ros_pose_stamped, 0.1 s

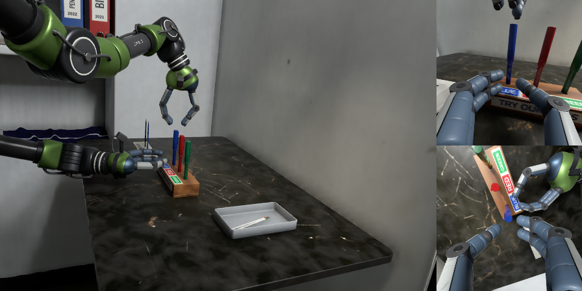R 565 260 932, -7 -3 -100, -98 20 6, 23, tips 0 -21 146, 12 20 147, -12 19 147. L 519 242 819, 97 26 0, 26 -97 0, 18, tips 0 18 146, 12 -17 147, -12 -17 147. Base. Camera 347 -709 1161, 33 90 -29, 94 -31 9
right_pose: {position: {x: 0.5653, y: 0.2596, z: 0.9319}, orientation: {x: 0.630, y: -0.775, z: -0.012, w: 0.035}}
right_gripper: {position: 0.0231}
right_thumb: {thumb_x: 0.0000, thumb_y: -0.0207, thumb_z: 0.1456}
right_index: {index_x: 0.0115, index_y: 0.0196, index_z: 0.1467}
right_middle: {middle_x: -0.0115, middle_y: 0.0194, middle_z: 0.1466}
left_pose: {position: {x: 0.5192, y: 0.2418, z: 0.8188}, orientation: {x: -0.703, y: -0.092, z: -0.699, w: 0.092}}
left_gripper: {position: 0.0182}
left_thumb: {thumb_x: 0.0000, thumb_y: 0.0183, thumb_z: 0.1459}
left_index: {index_x: 0.0115, index_y: -0.0170, index_z: 0.1467}
left_middle: {middle_x: -0.0115, middle_y: -0.0169, middle_z: 0.1465}
base: {forward: 0.0000, left: 0.0000, turn_left: 0.000}

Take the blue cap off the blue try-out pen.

right_pose: {position: {x: 0.5644, y: 0.2596, z: 0.9219}, orientation: {x: 0.630, y: -0.775, z: -0.012, w: 0.035}}
right_gripper: {position: 0.0232}
right_thumb: {thumb_x: 0.0000, thumb_y: -0.0210, thumb_z: 0.1459}
right_index: {index_x: 0.0115, index_y: 0.0192, index_z: 0.1466}
right_middle: {middle_x: -0.0115, middle_y: 0.0191, middle_z: 0.1472}
left_pose: {position: {x: 0.5270, y: 0.2438, z: 0.8179}, orientation: {x: -0.703, y: -0.092, z: -0.699, w: 0.092}}
left_thumb: {thumb_x: 0.0000, thumb_y: 0.0186, thumb_z: 0.1459}
left_index: {index_x: 0.0115, index_y: -0.0171, index_z: 0.1466}
left_middle: {middle_x: -0.0115, middle_y: -0.0168, middle_z: 0.1465}
base: {forward: 0.0000, left: -0.0001, turn_left: 0.000}
